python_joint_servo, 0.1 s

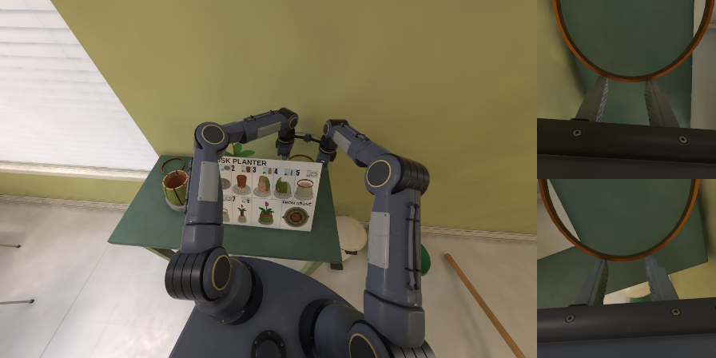R joints -19 70 1 46 -17 70 -65, 630 5 109, 0 8 -100, 100 0 0, 41. L joints 15 66 46 59 -59 78 -60, 628 157 108, 0 -7 -100, -100 -1 0, 40. Torso joints 531. Base. Camera 45 27 737, 57 21 -80, 35 -94 0
right.servo_j([-0.324, 1.216, 0.019, 0.800, -0.294, 1.226, -1.129])
right.gripper.move(0.041)
left.servo_j([0.265, 1.144, 0.800, 1.026, -1.023, 1.359, -1.046])
left.gripper.move(0.040)
torso.move(0.531)
base.move(0.000, 0.000, 0.000)

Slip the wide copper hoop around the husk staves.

right.servo_j([-0.366, 1.151, 0.034, 0.778, -0.280, 1.322, -1.115])
right.gripper.move(0.040)
left.servo_j([0.256, 1.055, 0.827, 1.027, -0.964, 1.436, -1.064])
